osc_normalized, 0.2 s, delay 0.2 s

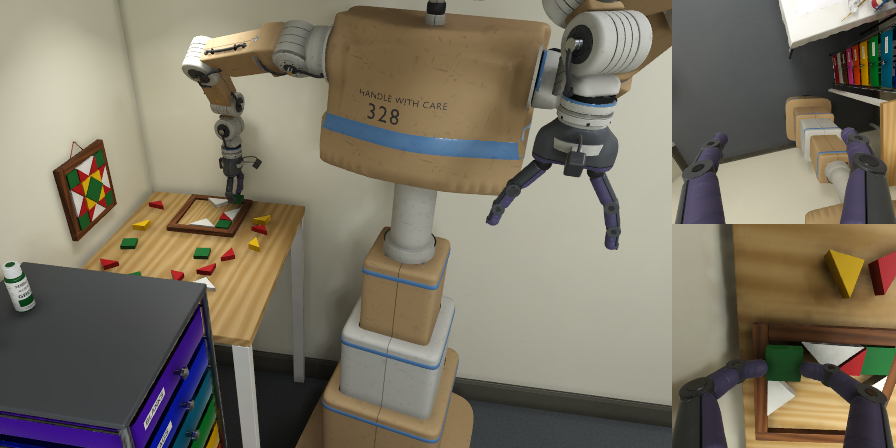R -169 -588 40, 0 1 -100, 98 22 0, 33, tips 0 -25 131, 0 24 131. L 409 257 480, 0 0 -100, 0 -100 0, 126, tips 0 75 146, 0 -74 147. Base. Camera 1058 190 840, -80 -29 -53, -36 93 3

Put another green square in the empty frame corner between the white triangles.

[0.001, 0.004, -0.002, 0.000, 0.000, 0.000, 0.72, 0.000, 0.000, 0.000, 0.000, 0.000, 0.000, 0.000, 0.000, 0.000, 0.000, 0.000, 0.000, -1.00, 0.000, 0.000, 0.000, 0.000, 0.000, 0.000, 0.000, 0.000, 0.000]
